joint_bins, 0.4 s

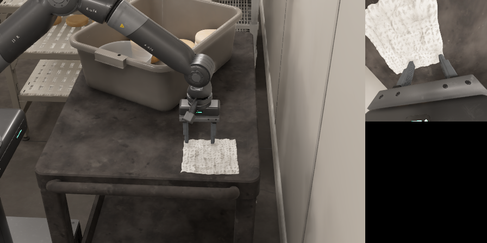R joints -18 47 -23 81 20 57 79, 722 37 848, 0 0 -100, -100 -2 0, 63. Camera 795 -1216 1781, -8 82 -57, 100 8 -2

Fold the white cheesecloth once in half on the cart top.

142 130 140 115 117 135 78 57
